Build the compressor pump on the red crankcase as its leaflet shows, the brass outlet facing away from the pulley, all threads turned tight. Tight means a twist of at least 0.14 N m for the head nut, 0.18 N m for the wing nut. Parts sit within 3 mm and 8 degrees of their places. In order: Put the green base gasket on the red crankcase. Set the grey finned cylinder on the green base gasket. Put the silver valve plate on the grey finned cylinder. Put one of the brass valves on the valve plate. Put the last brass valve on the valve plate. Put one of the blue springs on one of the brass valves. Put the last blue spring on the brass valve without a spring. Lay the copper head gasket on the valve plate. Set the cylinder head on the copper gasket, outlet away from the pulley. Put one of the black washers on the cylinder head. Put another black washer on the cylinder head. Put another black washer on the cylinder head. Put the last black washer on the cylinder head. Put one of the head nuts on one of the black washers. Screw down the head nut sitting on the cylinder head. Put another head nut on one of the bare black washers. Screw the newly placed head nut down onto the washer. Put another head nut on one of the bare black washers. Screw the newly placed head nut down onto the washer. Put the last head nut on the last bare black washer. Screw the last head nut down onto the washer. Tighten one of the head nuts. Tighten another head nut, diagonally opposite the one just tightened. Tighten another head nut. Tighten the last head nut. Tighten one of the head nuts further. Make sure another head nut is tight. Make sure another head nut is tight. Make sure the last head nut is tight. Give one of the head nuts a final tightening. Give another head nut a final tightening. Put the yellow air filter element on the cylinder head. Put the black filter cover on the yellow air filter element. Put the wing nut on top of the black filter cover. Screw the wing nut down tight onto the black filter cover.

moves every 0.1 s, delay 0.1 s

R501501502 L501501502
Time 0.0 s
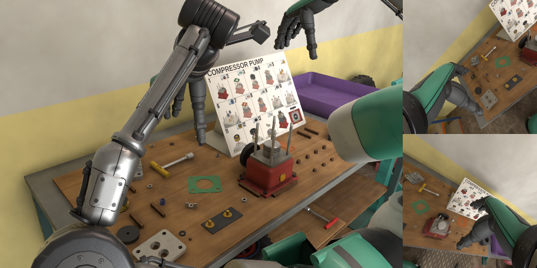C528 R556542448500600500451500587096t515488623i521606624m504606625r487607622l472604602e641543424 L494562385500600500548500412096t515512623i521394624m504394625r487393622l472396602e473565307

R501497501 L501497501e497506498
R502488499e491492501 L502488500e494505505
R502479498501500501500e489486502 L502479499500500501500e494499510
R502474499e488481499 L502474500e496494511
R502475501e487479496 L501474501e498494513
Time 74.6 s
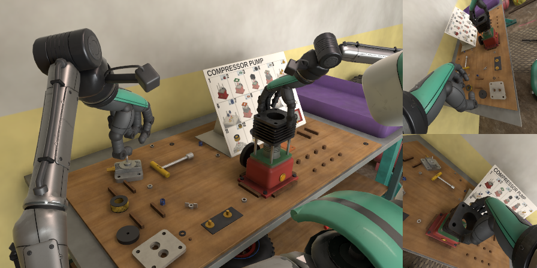C528 R550589450500600499435501576076t515503625i521593625m504594625r487594621l473590608e654554434 L472571376500600500464500407018t517476606i517430607m507457574r490459566l478461560e473571290

R501502500
R501502500t502540494i499477499m501487499r500493501
R501502500
R501502500
R500502500
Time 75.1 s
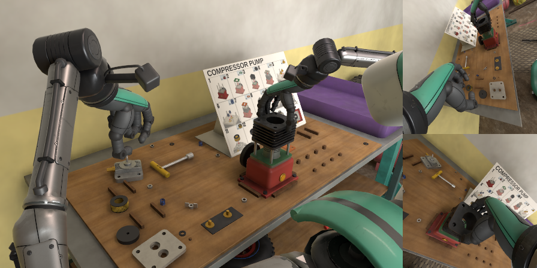C528 R551592450500600498435501576076t515503625i520593625m504594625r487594622l473590608e654555435 L472571376500600500464500407018t517476606i517430607m507457574r490459566l478461560e473571290

R500502500
R501502500
R501502501
R501503501
R501503501
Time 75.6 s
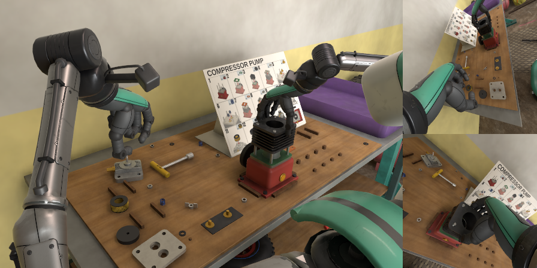C528 R550595450500600499435501576076t515503625i520593625m504593625r487594622l473590608e654556435 L472571376500600500464500407018t517476606i517430607m507457574r490459566l478461560e473571290

R501503500
R501502500
R501502500
R501502500
R501502500
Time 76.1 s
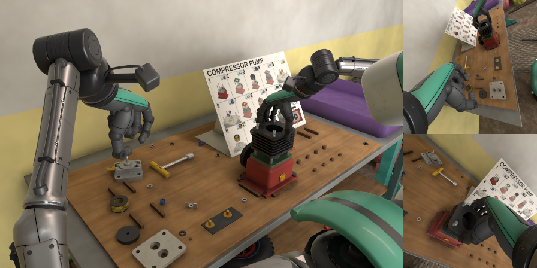C528 R551598450500600499435501576076t515503625i520593625m504594625r487593622l473590608e655557435 L472571376500600500464500407018t517476606i517430607m507457574r490459566l478461560e473571290

R500502500
R500502500
R501502500
R501502500
R501502500
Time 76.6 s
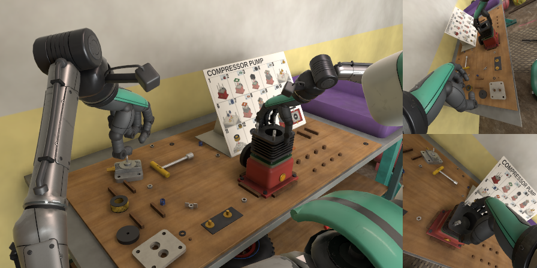C528 R551601450500600499435501576076t515503625i520593625m504594625r487593622l473590608e655559435 L472571376500600500464500407018t517476606i517430607m507457574r490459566l478461560e473571290

R501502500t500540494r501494500
R501501500
R501500500
hold
hold
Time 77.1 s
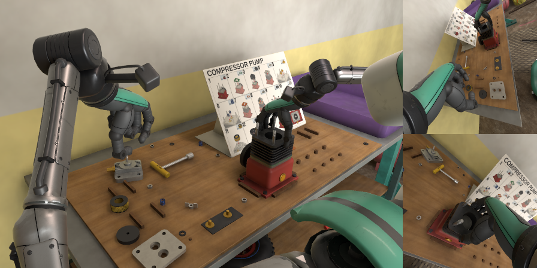C528 R551603450500600499435501576076t515503625i520593625m504594625r488594622l473590608e655559436 L472571376500600500464500407018t517476606i517430607m507457574r490459566l478461560e473571290

R500502500t500520500i500488501m500494500r500497500
Rt500499500i500499500m500499500r500499500
R501501500i500501500m500501500r500501500
Rt500499500i500502500m500502500r500502500l500502500
Rt500499500i500502500m500502500r500503500l501501500
Rt500498500i500502500m500503500r500503500l501501500
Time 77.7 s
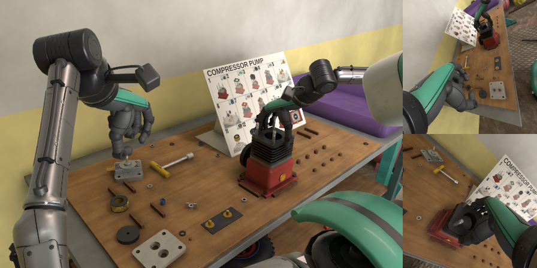C528 R550603449499600499435500576082t515499625i520596625m504596625r487596622l472593608e655560436 L472571375500600500464500407018t517476606i517430607m507457574r490459566l478461560e473571290

Rt500492500i500506500m500508500r500507500l500509496
Rt500489499i500506500m500510500r500510500l501511495
Ri500506499m500507500r500507500l501510495
Ri500504499l501508495
Rr500501500l499506496
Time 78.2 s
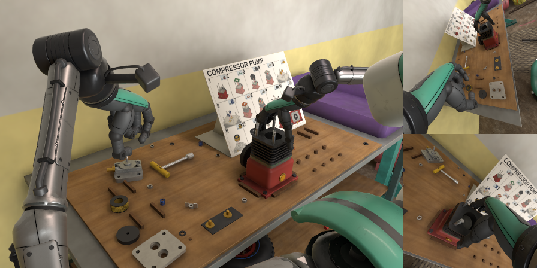C528 R550603449500600499435501576096t515489623i521604625m504606625r487606622l473605602e655560436 L472571375500600500464500407018t517476606i517430607m507457574r490459566l478461560e473571290

Rl499501500
Rl499498501
Rl500497502
hold
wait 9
R500499502
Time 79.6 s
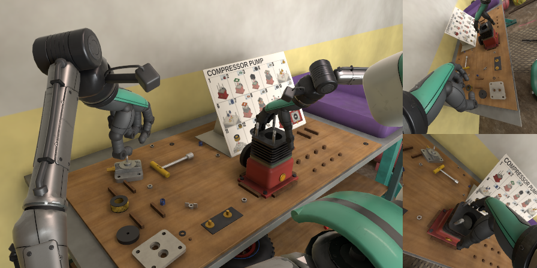C528 R551603449500600499435501576096t515488623i521606624m504606626r487607622l472604602e655560436 L472571375500600500464500407018t517476606i517430607m507457574r490459566l478461560e473571290

R500495502e495491498
R501488502
R501480502
R501473501
R500469501
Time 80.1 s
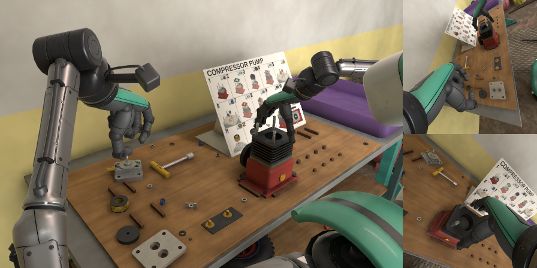C528 R551595449500600499435501576096t515488623i521606624m504606626r487607622l472604602e655556435 L472571375500600500464500407018t517476606i517430607m507457574r490459566l478461560e473571290

R500471501
R500480502
R501489502
hold
hold
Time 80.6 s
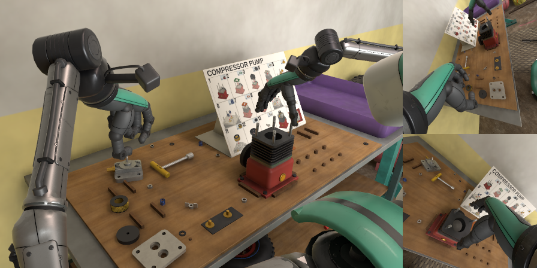C528 R551586449500600499435501576096t515488623i521606624m504606625r487607622l472604602e654553434 L472571375500600500464500407018t517476606i517430607m507457574r490459566l478461560e473571290

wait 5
R500502503
hold
hold
R500502502
hold
hold
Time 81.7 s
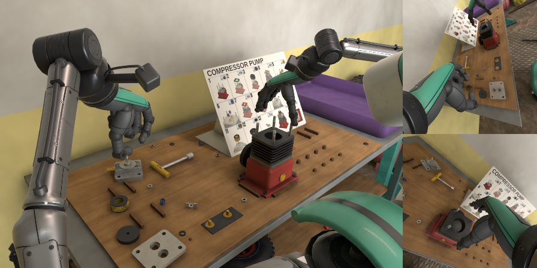C528 R550586450500600499435501576096t515488623i521606624m504606625r487607622l472604602e653553434 L472571375500600500464500407018t517476606i517430607m507457574r490459566l478461560e473571290

R507500502 L501504502500498500500t499506500i499494500
R515498503 L501509503500495499500t498511504i498490504
R530494505e522497493 L502517504500490499500t499509504
R542492507 L502523505500486499500
R552490508 L503529506500482499500
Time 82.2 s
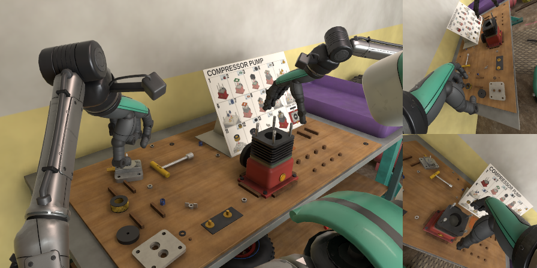C528 R561584451499600499435500576096t515488623i521606624m504606625r487607622l472604602e663554432 L472577376501600500476500403033t515487610i515420611m507457574r490459566l478461560e474572286

R556490508500500500500 L503531507500480499500
R558489508 L503533507501480499500
R558489508 L502533506501480499500
R558488509500500499500 L502533506501480498500
R558488509 L503533507501480498500e509504482
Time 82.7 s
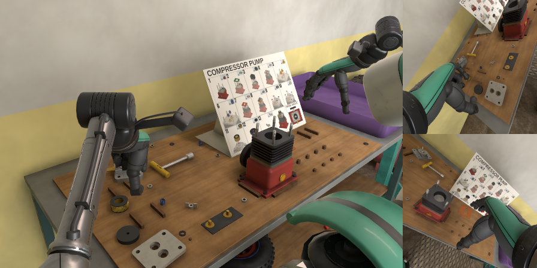C528 R590577454499600500436500576096t515488623i521606624m504606625r487607622l472604602e685563421 L474593378504600502511501401034t515487610i515420611m507457574r490459566l478461560e478573277

R558489509 L503533507501480499500e509503485
R557490509 L503533507501480500500
R554489509 L503534506501480499500
R548491508500500499500 L503533506501480499500
R536494506 L502533506501479499500
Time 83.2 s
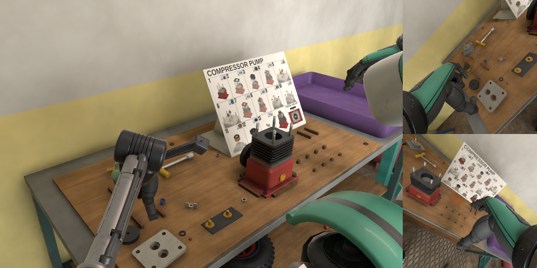C528 R617571458499600500435499576096t515488623i521606624m504606625r487607622l472604602e698570409 L475609381505600505545502411034t515487610i515420611m507457574r490459566l478461560e480574274

R523497505 L502533507501480499500
R510499504 L502534507501482500500
L502534506501485500500
L502529504501490500500
L501521502
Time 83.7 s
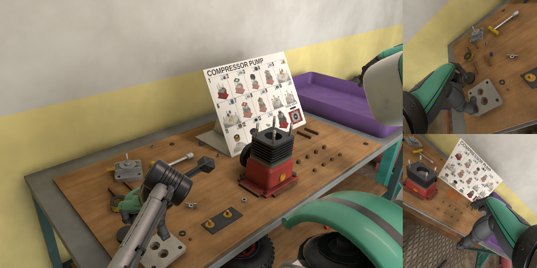C528 R623570459500600500435500576096t515488623i521606624m504606625r487607622l472604602e700572407 L476625383504600508568503427034t515487610i515420611m507457574r490459566l478461560e478575278

R501501501 L501511501
hold
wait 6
L501501501
hold
hold
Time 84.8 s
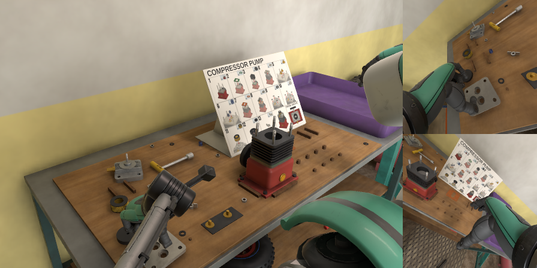C528 R623570459500600500435500576096t515488623i521606624m504606625r487607622l472604602e700572407 L476628383504600509569503427034t515487610i515420611m507457574r490459566l478461560e478575278

hold
L500506502499500500500
L499512503498500500500
L499520504
L499523504499500500500
L500521503
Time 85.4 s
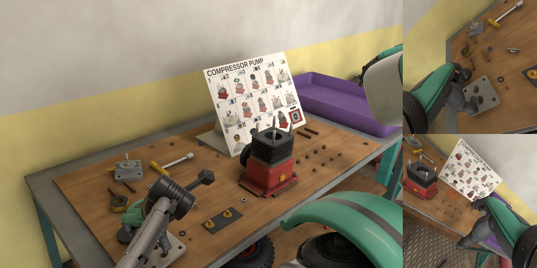C528 R623570459500600500435500576096t515488623i521606624m504606625r487607622l472604602e700572407 L475633383504600507569502427034t515487610i515420611m507457574r490459566l478461560e477576280

L501513502
L501507502
hold
hold
hold
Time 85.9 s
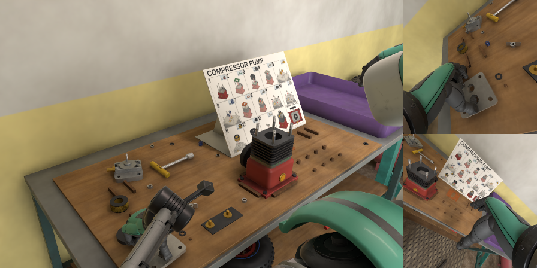C528 R623570459500600500435500576096t515488623i521606624m504606625r487607622l472604602e700572407 L476638383504600507569502427033t515487610i515420611m507457574r490459566l478461560e476577281

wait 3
L501502501
hold
L501503502
hold
Lt500501500
hold
hold
Lt501496497i501504496
Lt501495497
L500501501500500500500t501495497i501504497
Lt501496499i501504500
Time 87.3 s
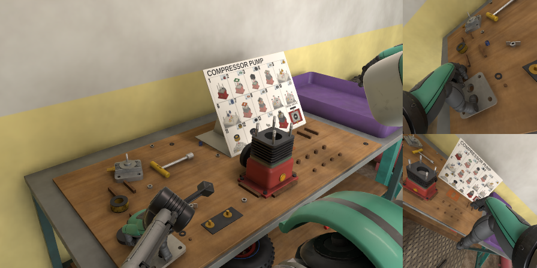C528 R623570459500600500435500576096t515488623i521606624m504606625r487607622l472604602e700572407 L476638384504600506569502427028t516483607i516424608m507457574r490459566l478461560e476577281

Lt501495500i501505500
L501501502t500501500i500505500
Lt500499499i500502499
Lt500491497i501509496m500500498r500500498l500500498
L501502502t501483495i503515493m500500497r500500497l501500497
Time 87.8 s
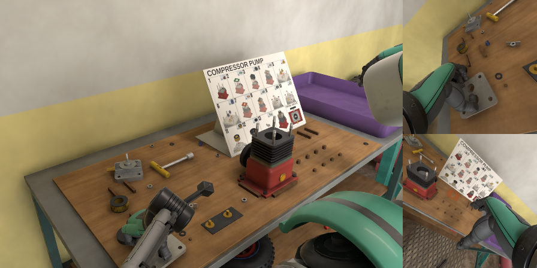C528 R623570459500600500435500576096t515488623i521606624m504606625r487607622l472604602e700572407 L476638383505600507569502427025t516482607i516427608m507457574r490459566l478461560e476577281

Lt502480494i504519491m500500497
L500503502i504520491m500500497r500500497l501499497
Lt501480493m500500497r500500497
L501502502m500500497l500500498
Lm500500497r500500497l500500498
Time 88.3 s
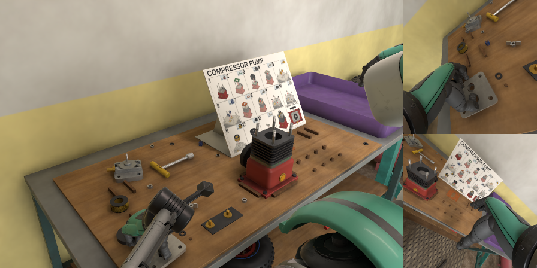C528 R623570459500600500435500576096t515488623i521606624m504606625r487607622l472604602e700572407 L476638383505600507569502427024t517480607i518426608m507457569r490459561l479460555e476577281

hold
Lm500500497r499499497l500499498
hold
hold
L501501502m500499498r500499498l500499499
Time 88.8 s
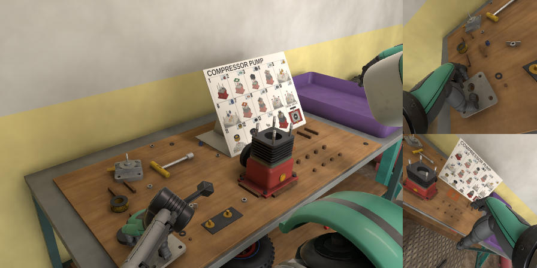C528 R623570459500600500435500576096t515488623i521606624m504606625r487607622l472604602e700572407 L476638383505600507569502427024t517480607i518426608m507457564r490459557l478459552e476577281

L501500502
L500498502
L500495502
L501489502
L502483504
L508475512
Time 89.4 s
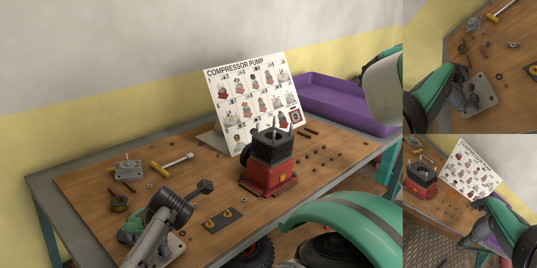C528 R623570459500600500435500576096t515488623i521606624m504606625r487607622l472604602e700572407 L476635383505600507569502427024t518481608i518427608m507456563r490458556l478458551e476576280

L516467522499501500500
L523461532499502501500
L527461538498502502500
L529463540
L531464540499501501500
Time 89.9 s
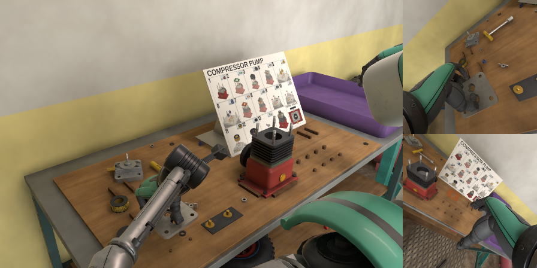C528 R623570459500600500435500576096t515488623i521606624m504606625r487607622l472604602e700572407 L485618396503600505567502426024t518481608i518427608m507456563r490458556l478458551e470579300

L532465540499501501500e496495553
L534466540499502502500e500491553
L536468540e505489552
L538471539500501501500e510489551
L539472539500501501500e514487549
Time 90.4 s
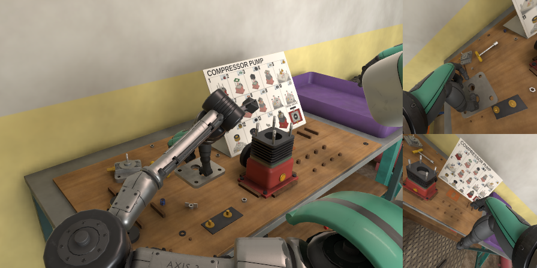C528 R623570459500600500435500576096t515488623i521606624m504606625r487607622l472604602e700571407 L501601416501600504565502424024t518481608i518427608m507456563r490458556l478458551e472575332

L540475538499501501500e518486547
L542477538e521485543
L545481537500501501500e525486541
L545488533e526488536
L542493528e524491529
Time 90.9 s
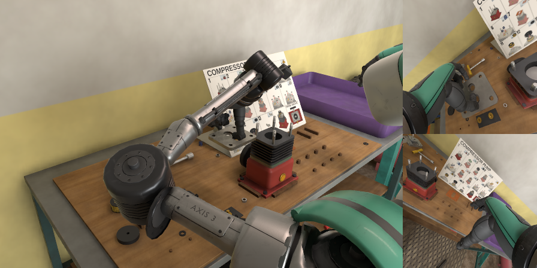C528 R623570459500600500435500576096t515488623i521606624m504606625r487607622l472604602e700572407 L522590434499600503564503423024t518481608i518427608m507456563r490458556l478458551e485568358

L532496521e517494518
L521498513
L509500506
L503500503
L500500502t499479491i502519492m500499500r500499500l500500499
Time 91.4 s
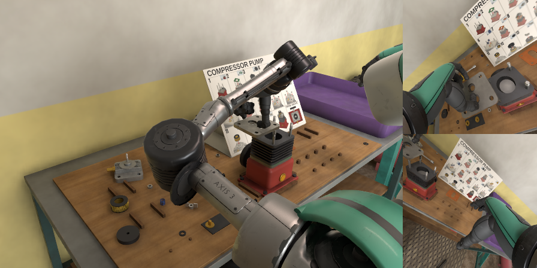C528 R623570459500600500435500576096t515488623i521606624m504606625r487607622l472604602e700571407 L534589441498600503564503423024t518481608i518427608m507456563r490458556l478458551e493566366

hold
hold
hold
hold
L505500505499501499500
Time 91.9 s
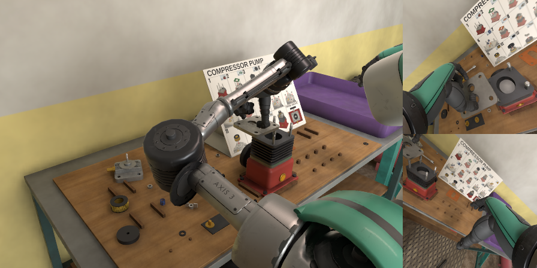C528 R623570459500600500435500576096t515488623i521606624m504606625r487607622l472604602e700571407 L534589441499600503564503423025t517481608i516427608m507455563r490457556l478458550e492566365

L510500510
L519500517499501498500
L526499523499501498500
L529499525499502498500e519487512
L527500524499502498500e517485509
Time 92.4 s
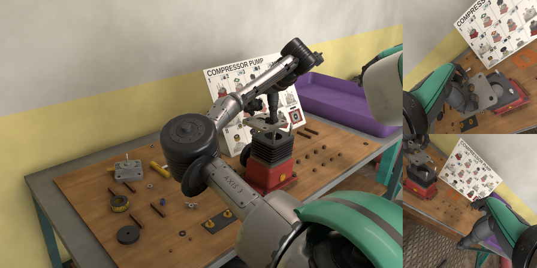C528 R623570459500600500435500576096t515488623i521606624m504606625r487607622l472604602e700572407 L543589449501600501562500422025t517480608i516427608m507455563r490457556l478459550e501564372

L518503517e509491504
L510506509
L503504504
hold
hold
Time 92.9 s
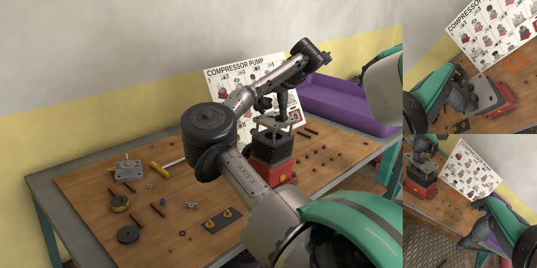C528 R623570459500600500435500576096t515488623i521606624m504606625r487607622l472604602e700572407 L548591453503600501562499421025t517480608i516426608m507455563r490457556l478459550e506562375

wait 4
L501501502500500499500
L502503502501499498500
L502505502502499498500
L501505502
L500505502
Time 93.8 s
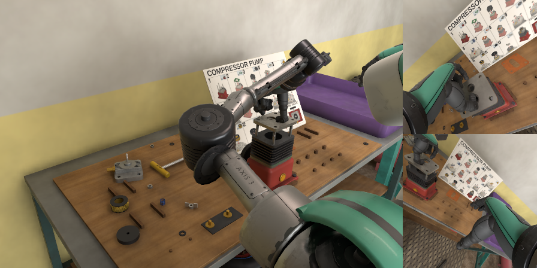C528 R623570459500600500435500576096t515488623i521606624m504606625r487607622l472604602e700572407 L549592453505600503562500422025t517480608i516426608m507455563r490457556l478459550e505564374

L500506502
L501506502
L501506502
L501506501t500480490
L500507501
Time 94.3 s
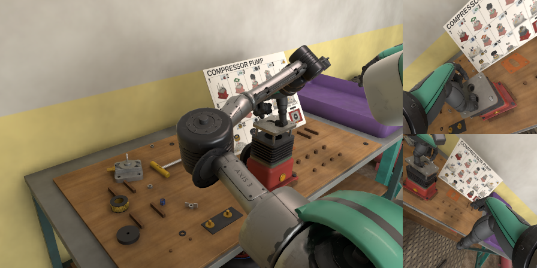C528 R623570459500600500435500576096t515488623i521606624m504606625r487607622l472604602e700572407 L549595453505600504562500422025t517480608i516426608m507455563r490457556l478459550e504565374

L500506502
L500506502i504521491
L500505502
L500506502
L499501502t502480492i503515493
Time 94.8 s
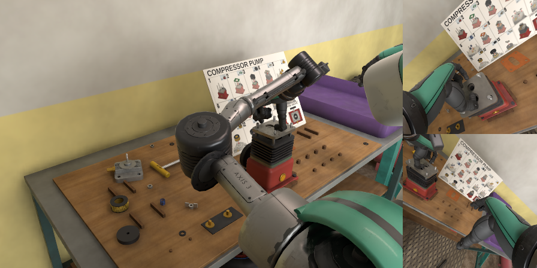C528 R623570459500600500435500576096t515488623i521606624m504606625r487607622l472604602e700571407 L549598453505600504562500422006t516469603i519442603m507455563r490457556l478459550e504567374

L501501502t503490499i501507499
L501500502t502493501i500506500
Lt502493499i501508498
Lt502491496i502510495
Lt502489495i502512494
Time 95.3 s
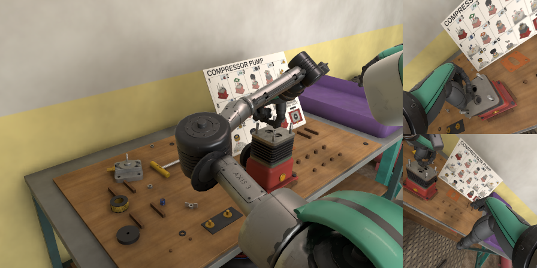C528 R623570459500600500435500576096t515488623i521606624m504606625r487607622l472604602e700572407 L549598453505600504562500422000t517458602i519447604m507455563r490457556l478459550e504567374

Lm500500499r500499499l500499500
Lt500506504i499494503m500501505r500502505l501502505
L500501503t500512502i498488502m499502512r500503510l501503509
Lt500517503i498482502
Lt499519501i498482500m500500506
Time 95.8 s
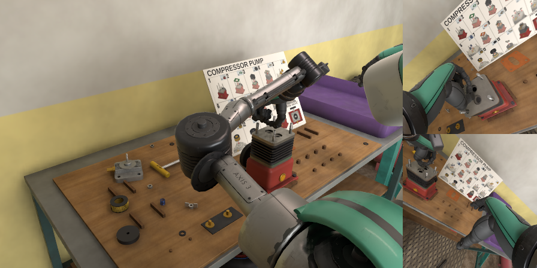C528 R623570459500600500435500576096t515488623i521606624m504606625r487607622l472604602e700572407 L549598453505600503562500422003t518466605i518439607m506457571r490460563l479461557e504567374

Lt498515503i497484502
Lt498511502i498490501
Li499496501
hold
hold
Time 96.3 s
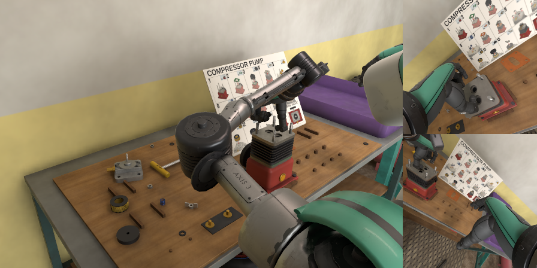C528 R623570459500600500435500576096t515488623i521606624m504606625r487607622l472604602e700572407 L549598453505600503562500422032t515486608i516421609m506457574r490460566l479461559e504567374

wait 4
L501499502
L501495502
L501488502
L501483502
L501483502
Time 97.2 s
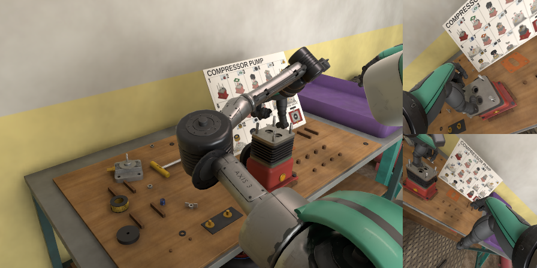C528 R623570459500600500435500576096t515488623i521606624m504606625r487607622l472604602e700572407 L549593453505600504562500422032t515486608i516421609m506457574r490460566l479461559e505565375

L501488502
L500494502
L500498502
hold
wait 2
Li499499501
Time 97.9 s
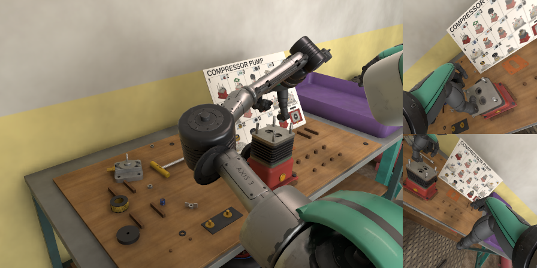C528 R623570459500600500435500576096t515488623i521606624m504606625r487607622l472604602e700572407 L549589453505600503562500422032t515486608i515421609m506457574r490460566l479461559e505563375

Lt501503506i499495508
Lt503511513i499486514
Lt499519514i500479512
Lt497520508i501482505
Lt499515502i501493501
Lt500507500i501497500
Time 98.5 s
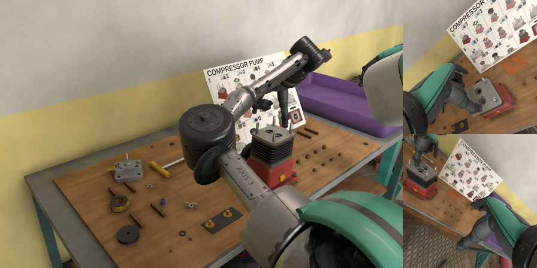C528 R623570459500600500435500576096t515488623i521606624m504606625r487607622l472604602e700572407 L549589453505600503562500422068t515510624i515396624m506457574r490460566l479461559e505563375

hold
Lt500501500
hold
L501499502t500495501i500504501
L501493502t500489501i500509501
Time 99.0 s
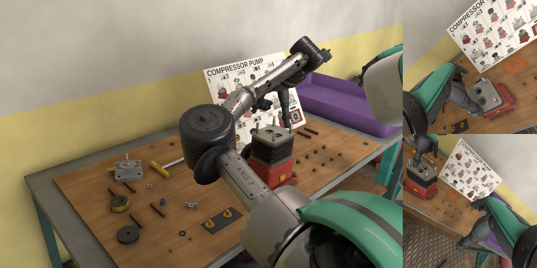C528 R623570459500600500435500576096t515488623i521606624m504606625r487607622l472604602e700572407 L549589453505600503562500422069t515511623i516396624m506457574r490460566l479461559e505563375

L499487499500503501500t500485501i500512501
L494485493500509501500t499487500i499513500
L489489487500515501500t499488500i499513500
L485495483499518500500t500487500i500513500
L485500481499520501500t500487500i500513500e463506471
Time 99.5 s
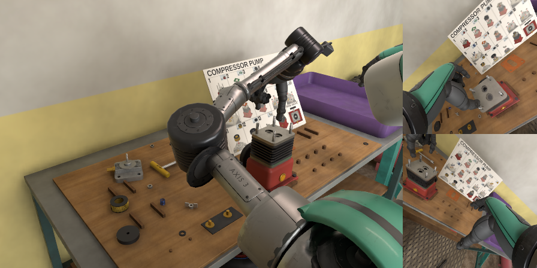C528 R623570459500600500435500576096t515488623i521606624m504606625r487607622l472604602e700572407 L545583448504600503547501412037t515489624i515417625m506457574r490460566l479461559e498563370

L485501480499520501500t500489500i500512500
L486501480499521501500t500491500i500512500
L485502481499521500500t500492500i500512500
L485502481499521500500t500491500i500505500
L485503481499520501500t500497500i500505500
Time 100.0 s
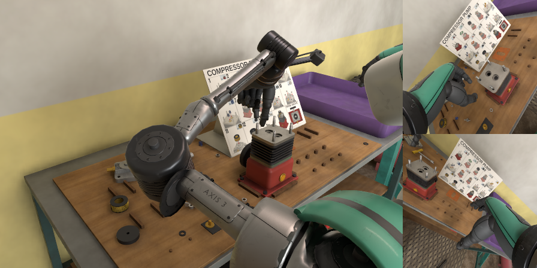C528 R623570459500600500435500576096t515488623i521606624m504606625r487607622l472604602e700571406 L537583437503600501513501401013t515474625i515435625m506457574r490460566l479461559e485567357

L485506480499520501500t500496500
L485511480499520501500t500497499i500504499
L485518480499521500500t501486496i502513496m500500498r500500498l500499499
L485527481499521500500t500499500i500501500m499500500r500500501l501500500
L485535481500521501500t501493498i501506498m500500499r500500499l500500499
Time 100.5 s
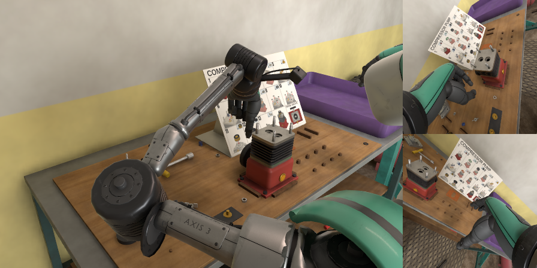C528 R623570459500600500435500576096t515488623i521606624m504606625r487607622l472604602e700571406 L529590426502600500477501403000t515464623i516444623m506457573r490460565l479461559e476576343

L485542481500520501500t500505502i499493502m500500501r500500501l500500501e484521456
L485546480499520501500
L484548480499521500500
L485548481500520500500
L487546484500517501500
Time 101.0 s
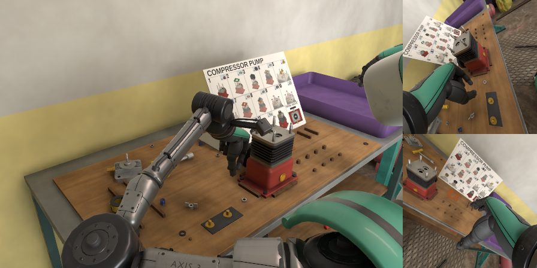C528 R623570459500600500435500576096t515488623i521606624m504606625r487607622l472604602e700571407 L521612415501600501444501417006t515469624i516438625m506456574r490460566l478461560e471586326

L491541488500513501500
L496531494
L499520499499503500500
L500510502
hold
